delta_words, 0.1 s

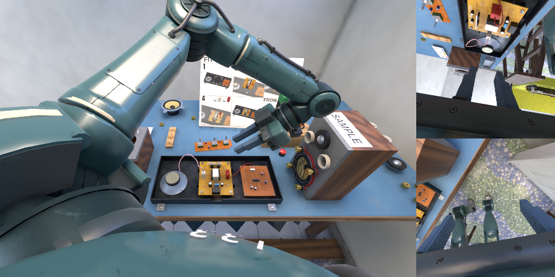R 389 216 104, 0 100 0, 77 0 -64, 110. L 82 339 323, -75 66 0, 0 0 -100, 31. Base. Head 40 45. Camera 524, 0 70 71, 100 0 0

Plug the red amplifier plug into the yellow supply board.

done
